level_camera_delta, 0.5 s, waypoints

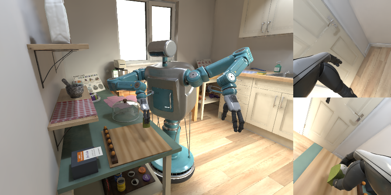R -15 419 865, 0 100 0, 18 0 -98, 41, tips 15 19 124, 24 75 125, 6 75 125. L 395 346 655, 0 100 0, -4 0 100, 96, tips 15 12 123, 21 -106 124, 4 -106 125. Base. Camera 556, -1 30 95, 100 2 0

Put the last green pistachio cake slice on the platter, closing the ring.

R379499585501534500485t500510498i500495499m500496499 L500499500500500500500
